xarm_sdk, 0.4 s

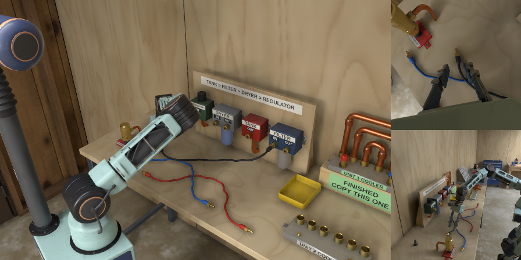R 506 427 67, 7 40 -91, 98 -20 -1, 42. Base. Camera -163 -827 992, 48 70 -52, 81 -59 -4
arm.set_servo_cartesian([506.0, 427.4, 66.9, -179.6, -23.9, 78.4])
arm.set_gripper_position(256)
base.move(0.0, 0.0, 0.0)

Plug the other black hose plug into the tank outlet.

arm.set_servo_cartesian([505.3, 429.4, 62.0, -179.7, -23.7, 78.5])
base.move(-0.1, 0.0, 0.0)
